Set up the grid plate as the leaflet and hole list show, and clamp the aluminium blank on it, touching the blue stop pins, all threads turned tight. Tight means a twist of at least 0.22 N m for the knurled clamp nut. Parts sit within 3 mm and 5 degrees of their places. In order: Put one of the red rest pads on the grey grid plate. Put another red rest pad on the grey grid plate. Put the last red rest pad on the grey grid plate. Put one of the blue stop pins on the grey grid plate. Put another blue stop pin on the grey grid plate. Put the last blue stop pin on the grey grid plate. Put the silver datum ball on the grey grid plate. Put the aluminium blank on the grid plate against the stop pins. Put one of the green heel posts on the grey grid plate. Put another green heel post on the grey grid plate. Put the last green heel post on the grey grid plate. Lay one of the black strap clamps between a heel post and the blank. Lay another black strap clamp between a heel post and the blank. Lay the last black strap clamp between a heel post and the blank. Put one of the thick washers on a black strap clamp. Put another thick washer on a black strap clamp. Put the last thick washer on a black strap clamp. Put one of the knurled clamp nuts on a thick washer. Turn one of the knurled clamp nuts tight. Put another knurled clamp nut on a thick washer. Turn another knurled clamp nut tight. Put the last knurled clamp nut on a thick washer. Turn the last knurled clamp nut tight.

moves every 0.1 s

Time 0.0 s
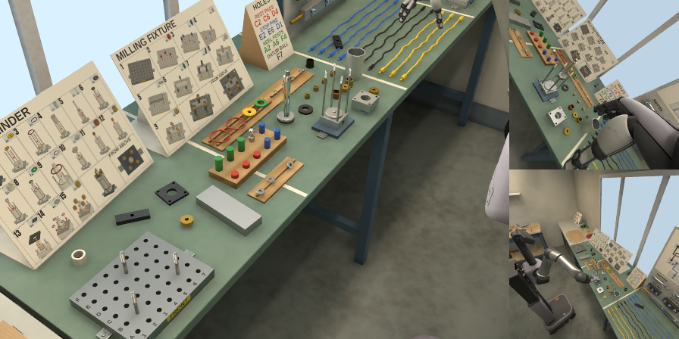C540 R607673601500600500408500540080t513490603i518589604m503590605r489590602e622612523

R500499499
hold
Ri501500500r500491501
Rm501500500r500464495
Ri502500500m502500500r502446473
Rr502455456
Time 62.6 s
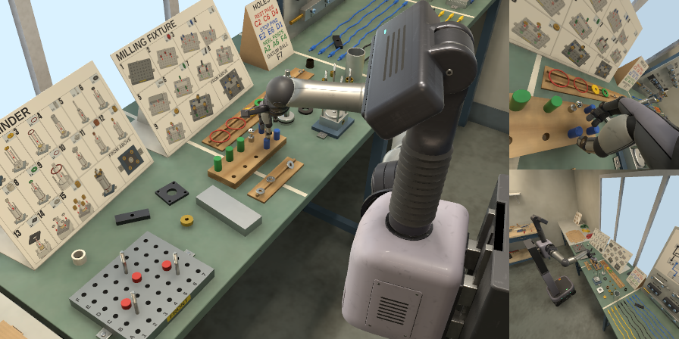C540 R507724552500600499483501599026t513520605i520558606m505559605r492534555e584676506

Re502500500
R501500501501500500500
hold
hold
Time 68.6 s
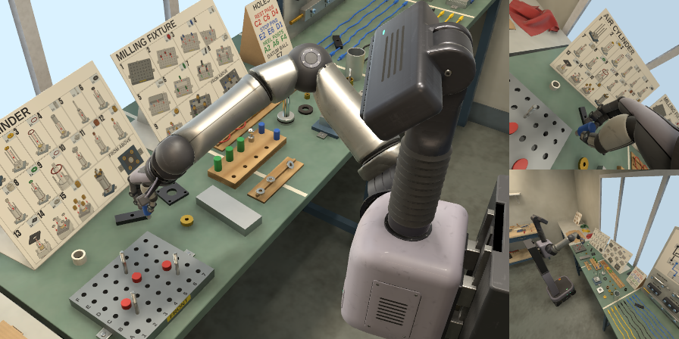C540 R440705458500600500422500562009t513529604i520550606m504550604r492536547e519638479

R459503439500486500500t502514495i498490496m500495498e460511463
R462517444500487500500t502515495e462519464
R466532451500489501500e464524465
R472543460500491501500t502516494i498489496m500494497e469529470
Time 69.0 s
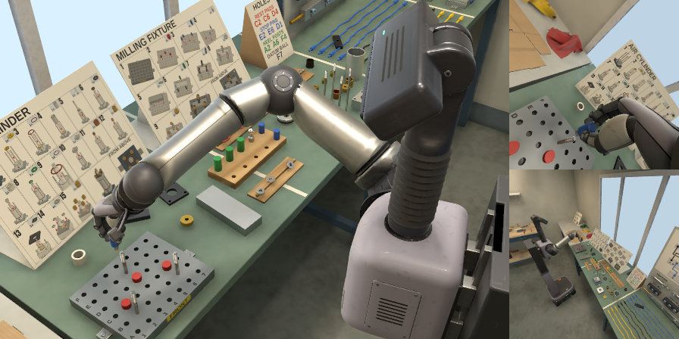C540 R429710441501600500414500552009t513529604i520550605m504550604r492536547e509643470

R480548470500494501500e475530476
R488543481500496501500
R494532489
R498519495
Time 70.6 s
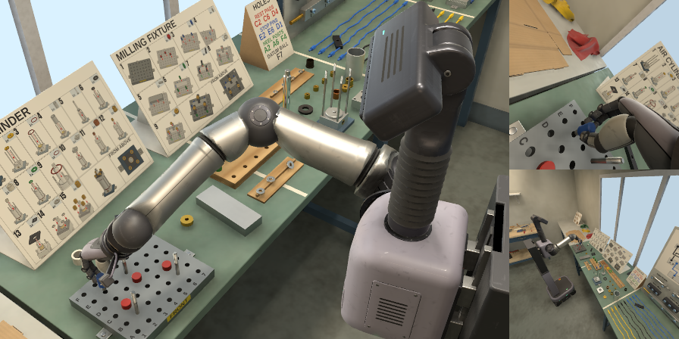C540 R423727433500600500411500547009t513528604i520550605m505551605r492536547e502653462

hold
R501499499
R502499499
hold
hold
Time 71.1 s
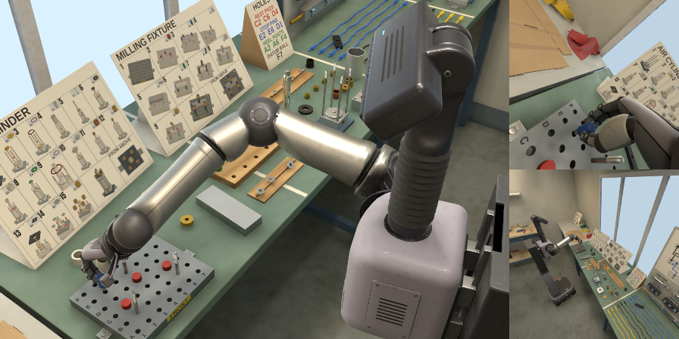C540 R423727433500600500412500547009t513528604i521550605m505551605r492536547e502653462

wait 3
R502500500
R502501500
R502502500
R501503499
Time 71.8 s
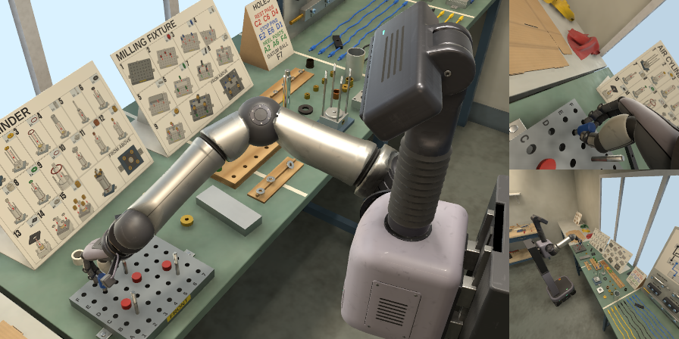C540 R424728433500600500412500547009t513528604i521550605m505551605r492536547e502653463

R501505499
R501506499
R501506499
R501504499
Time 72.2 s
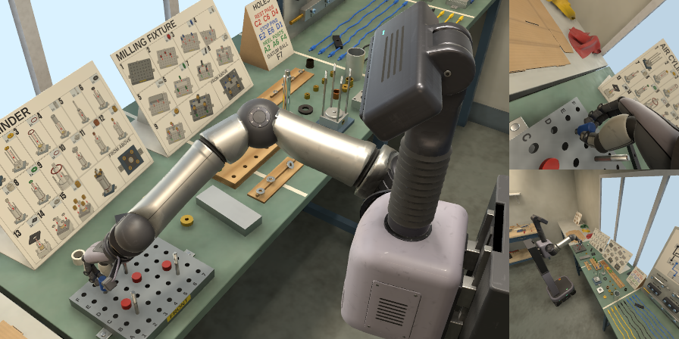C540 R424730433500600500412500547009t513528604i521550605m505551605r492536547e502654462

hold
hold
hold
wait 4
R500501499500500499500
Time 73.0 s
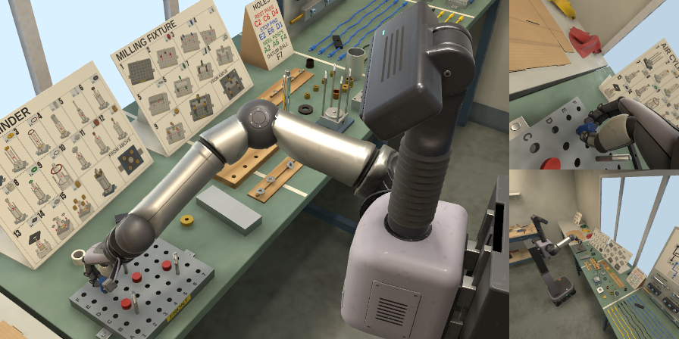C540 R424730433500600500412500547009t513528604i521550605m505551605r492536547e501654462

R500502499
R501503499
R501504499t503511497
R501504499
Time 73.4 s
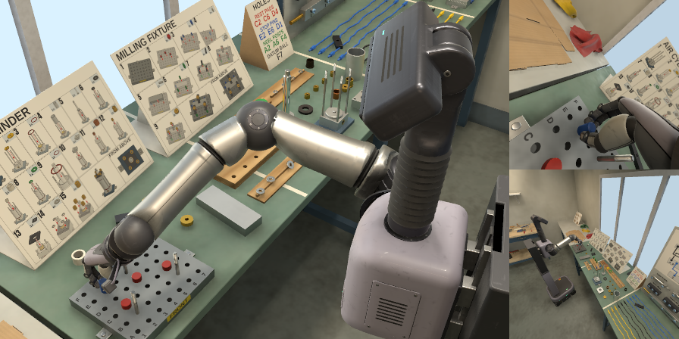C540 R424731433501600500412500547009t513528604i521550605m505551605r492536547e501655462

R501503499t502508497i498494498
Rt500503499i499498499m500499499
Rt499499500i500501500m500501500
Rt499498500i500502500m500503500
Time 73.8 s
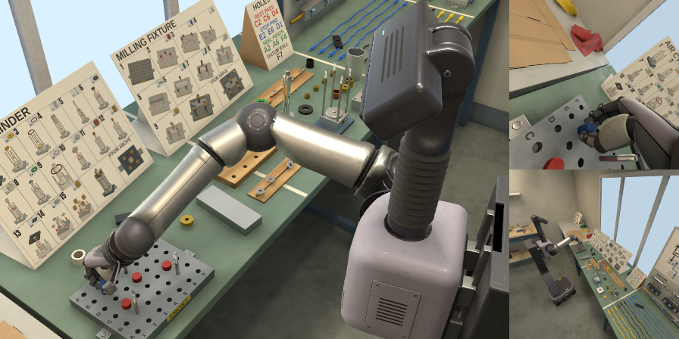C540 R424733433501600500412500547011t513528604i520551605m505551604r492536547e501656462

Rt500497500i500503500m500504500
Rt500496500i500504500m500504500
Rt500494500i500506500m500505500r500499504
Rm500504501
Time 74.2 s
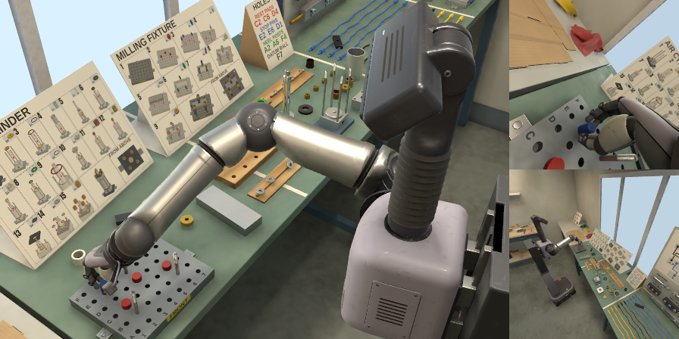C540 R424732433501600500411500547020t513523604i521556605m505556605r492536547e501656462

Rr500499504
Rr500499505
hold
Rr500499504
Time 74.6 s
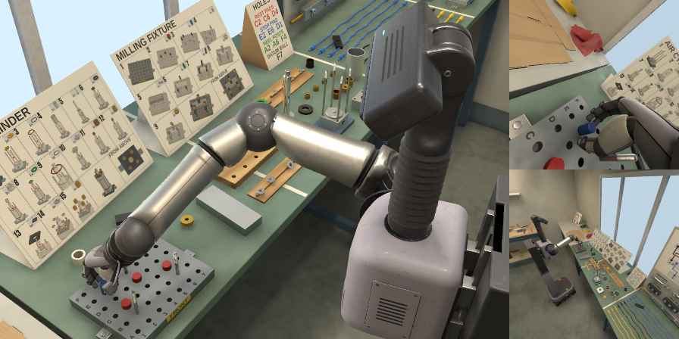C540 R424732433501600500412500547025t513521604i521559605m505559605r492534554e501656462

Ri499500500
hold
hold
R500492500
R501484500
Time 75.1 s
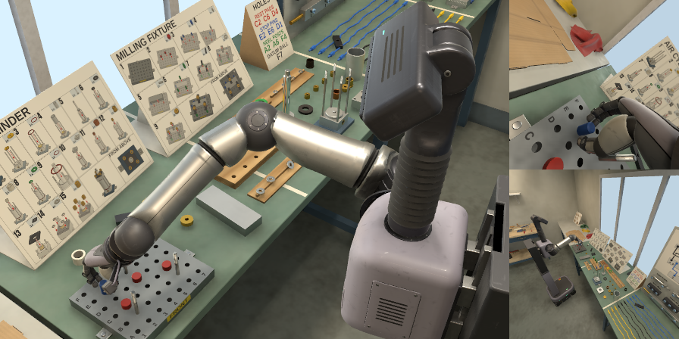C540 R424731433501600500412500547025t513520604i520559605m505559605r492534556e501655462

R505473505e509486511
R511467512500499500500
R521470528
R530479541
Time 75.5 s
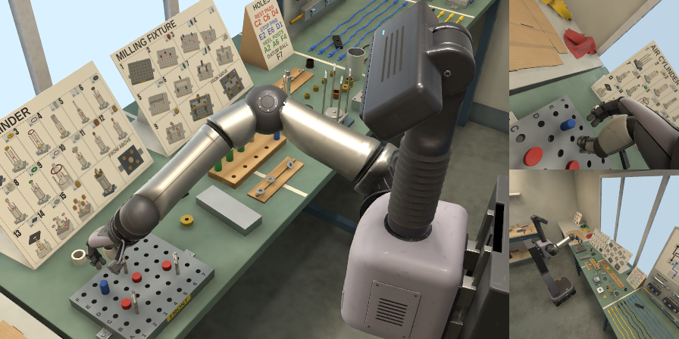C540 R428722439500600500411500546025t513520604i520559605m505559605r492534556e505650467

R539489553500498500500e539484549
R544495559e546489552
R546498562500498500500e551494552
R547500562500498500500e555498548
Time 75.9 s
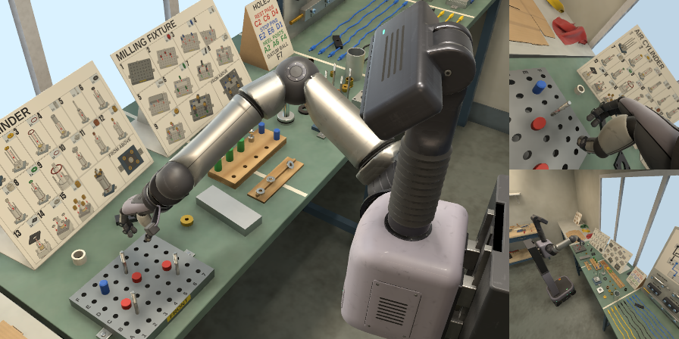C540 R441720459500600500410500544025t513520604i520559605m505559605r492534556e519645484

R547500562500498500500e559502544
R546500562e562506540
R546500562500498499500e564511535
R546500562500498499500
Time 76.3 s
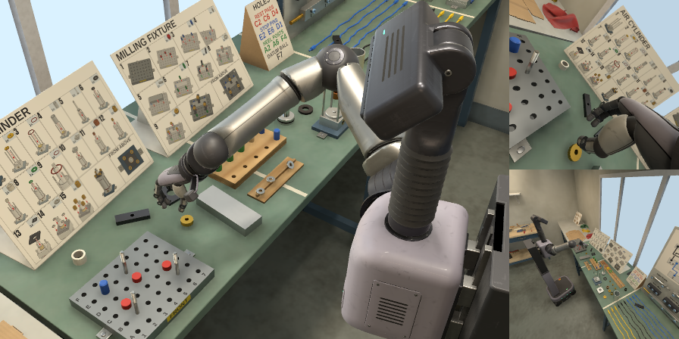C540 R456720481500600500409500542025t513520604i520559605m505559605r492534556e539646498

R546500562
R546500562500498500500
R546500562
R546501562500498500500
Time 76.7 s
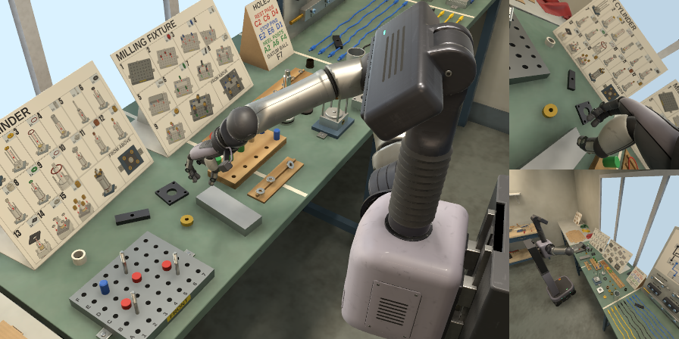C540 R471720502500600500408500540025t513520604i520559605m505559605r492534556e562654506

R546501562
R546501562501498499500
R545502562501498499500
R545502562e536552491
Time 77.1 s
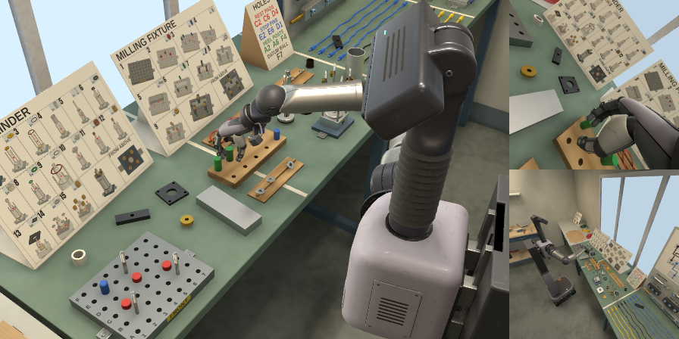C540 R486721524500600500408500539025t513520604i520559605m505559605r492534556e581671507

R546502562500498499500
R547502563501498499500
R547501563501498500500
R546502562501498500500
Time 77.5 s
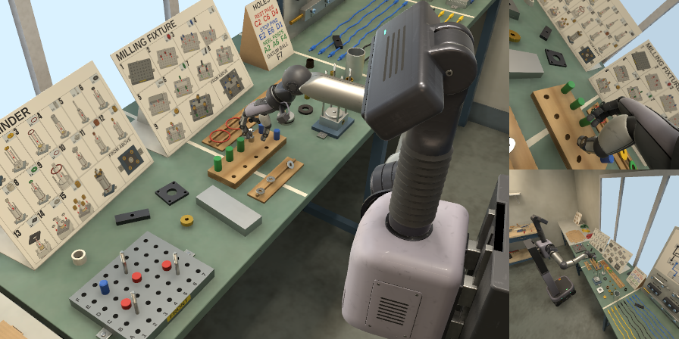C540 R501721545500600499407500536025t513520604i520559605m505559605r492534556e588683504

R542504557501498500500
R536506550
R525507535
R515507522501499499500
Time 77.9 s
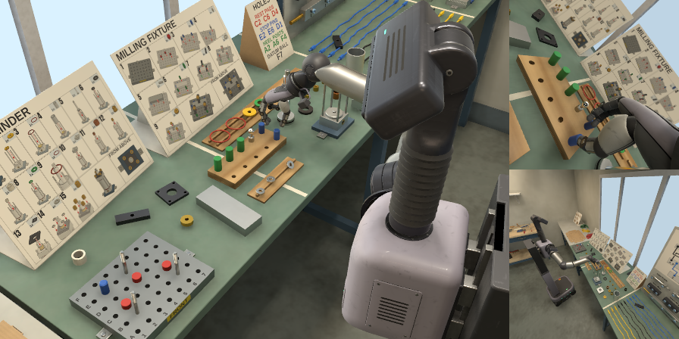C540 R512724561500600500406500535025t513520604i520559605m505559605r492534556e589684504

R507505510
hold
hold
hold
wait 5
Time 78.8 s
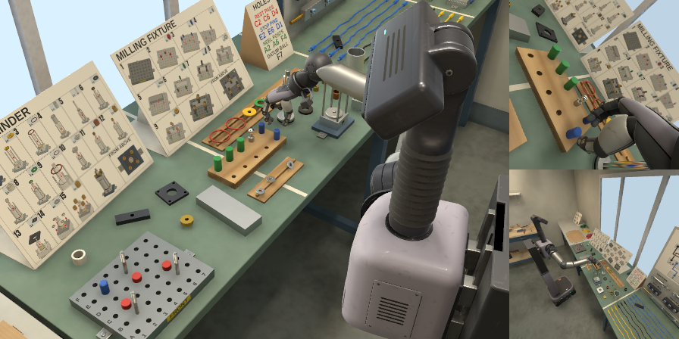C540 R514725563501600500406501534025t513520604i520559605m505559605r492534556e588683504

R499499498
hold
hold
R499500499
hold
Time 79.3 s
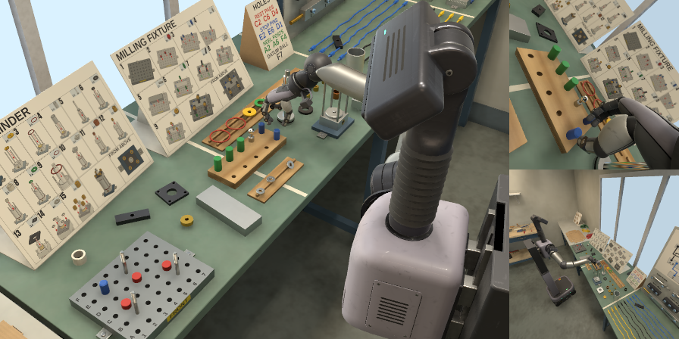C540 R513725563501600500406501534025t513520604i520559605m505559605r492534556e588683504

hold
hold
R500503499
R500508499
R500516499
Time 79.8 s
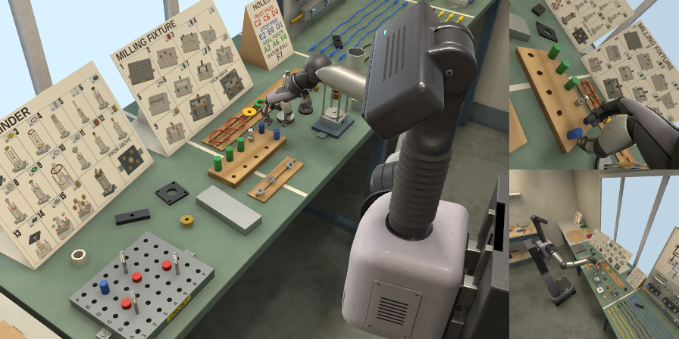C540 R513727563501600500406501534025t513520604i520559605m505559605r492534556e588683504

R500521498
R500519498500500501500
R500515499
hold
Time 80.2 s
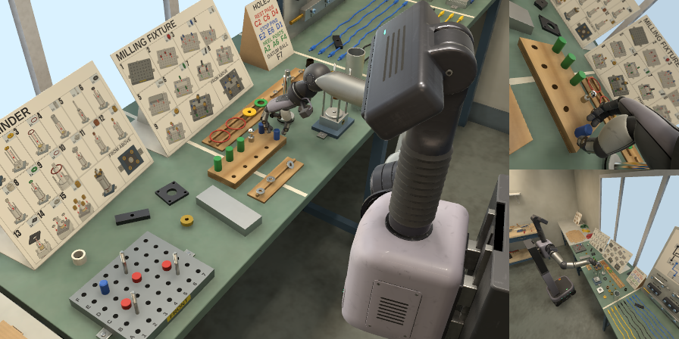C540 R513733563500600500406500534025t513520604i520559605m505559605r492534556e588683504

hold
hold
Rt500504500i500496500m500495500
Rt500505500i500495500
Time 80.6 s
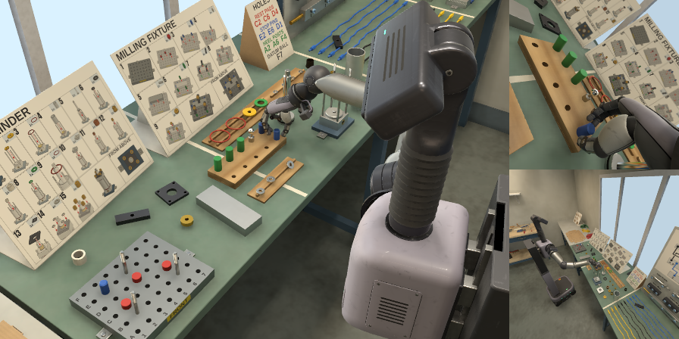C540 R513733563500600500406500534022t513522604i520557605m505556606r492534556e588683504

Rm500494500
Rt500504500i500495500m500494500
Rt500504500i500495500
Rt500502500i500498500m500499500
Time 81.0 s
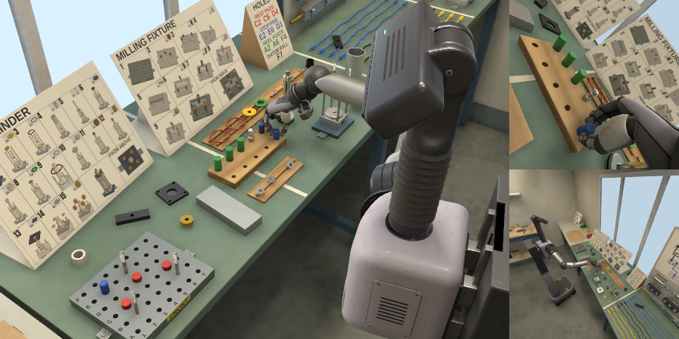C540 R513733563500600500406500534012t513526605i520552605m506551606r492534556e588683504

Rt501508498i500497499m500496498r500500499
Rt502516494i499493497m499492496r500500497
Rt502519493i499492497m499490495
Rt501517494
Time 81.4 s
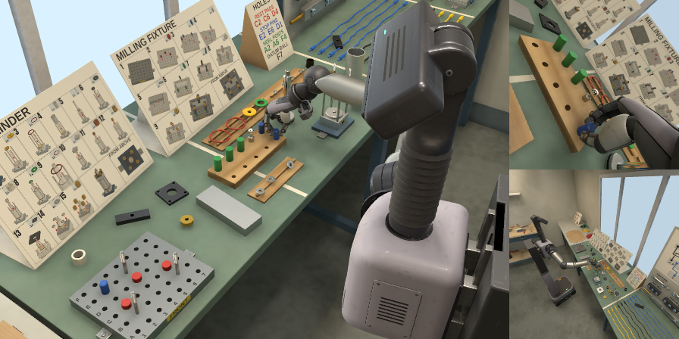C540 R513733563500600500406500534009t513529604i520551605m505550605r492534553e588683504

Rt501517494i498491497m500490496r500500498
Rt501518493i498490497r500500498
Rr500500498
hold
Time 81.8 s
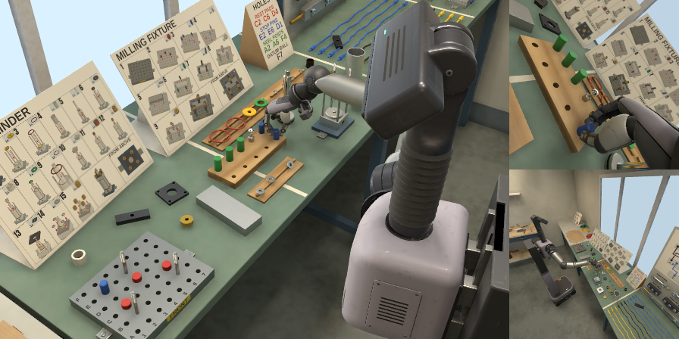C540 R513733563500600500406500534009t513528604i519551605m506550605r492534551e588683504

Rt501516494i499492497m499491496r500500498
R500498498t501514495i499493497m499492496
R500495498t500513496r500501498
R500488498t500512496i499494498m500493497r500501498
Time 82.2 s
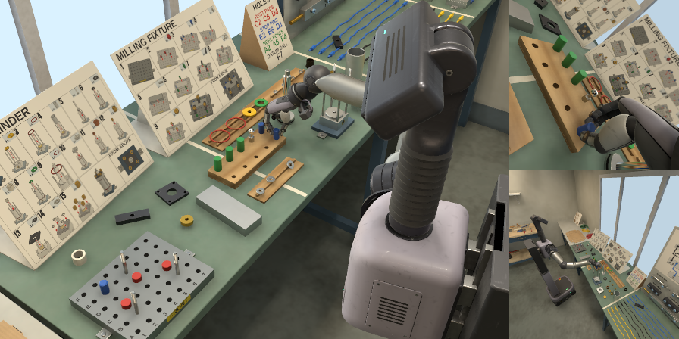C540 R513733563500600500406500534009t513528604i520550605m505549605r492534549e588683504

R499478498
R495469492t501514495r500501499
R488463483i499493498
R479465469
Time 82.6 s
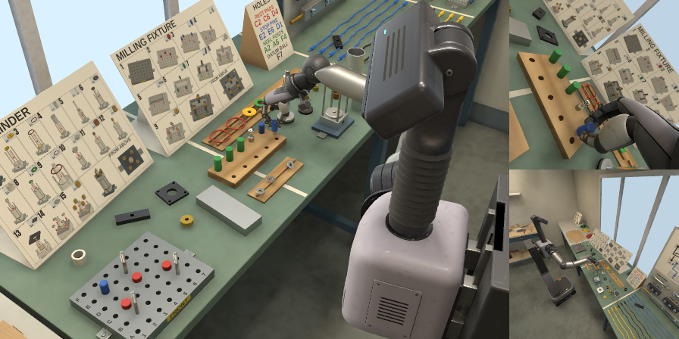C540 R510722558500600500406500534009t513528604i520550605m506550605r492535547e589683504

R469470456
R462479445
R457487439t500513496i499494498r500501499
R455493436
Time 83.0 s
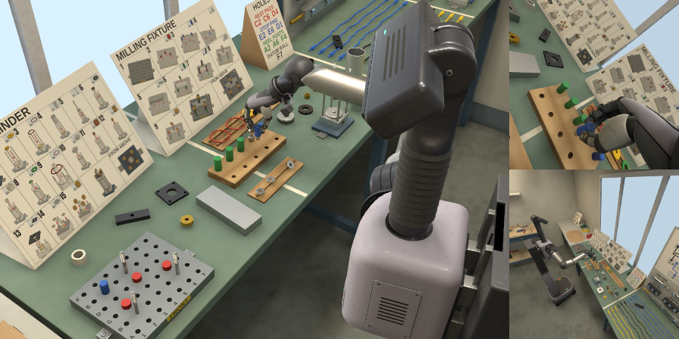C540 R499717542500600500406500535009t513528604i520550605m506550605r492536547e588681504

R454497435
R454499435t500512496i499495498
R455499435t500511496m499494497
R455499435499500500500
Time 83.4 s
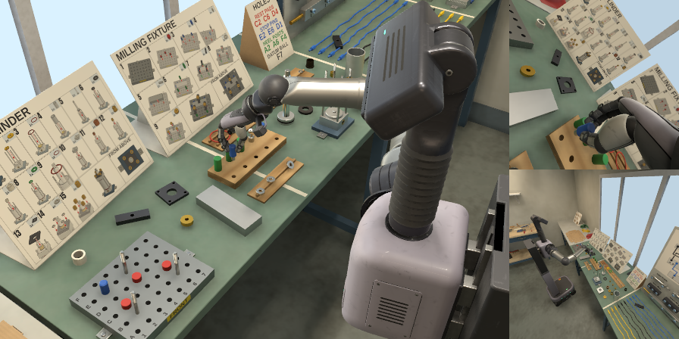C540 R484716521500600501406500535009t513528604i520550605m505550605r492536546e582672506

R455500435
R455500435t501514495i499494498m500492497
R455500435t501517494i499492497m500491496
R455500434t501518493
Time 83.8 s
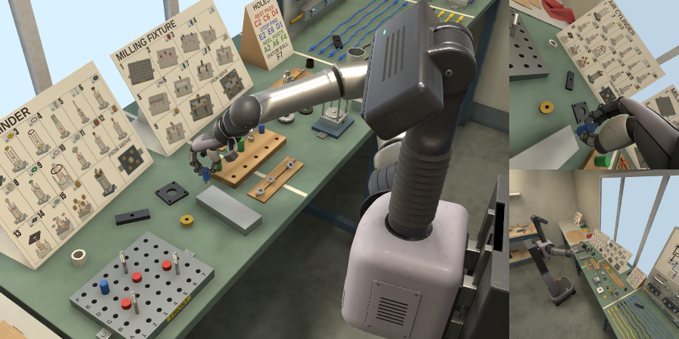C540 R469716499501600500406500535009t513528604i520550605m506549605r492536546e566657507

R455499435
R455500435t501517494
R455501435e435481475
R455504435e436489472
